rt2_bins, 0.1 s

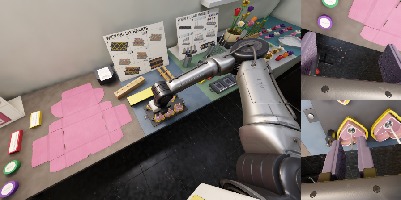R 395 -240 861, 0 0 -100, -17 -98 0, 20. L 620 408 1043, 0 0 -100, 0 -100 0, 94. Camera 215 -42 1398, 42 -32 -85, -61 -79 0

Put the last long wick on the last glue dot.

0 135 131 137 128 128 130 199 128 128 128 128 128 128 0
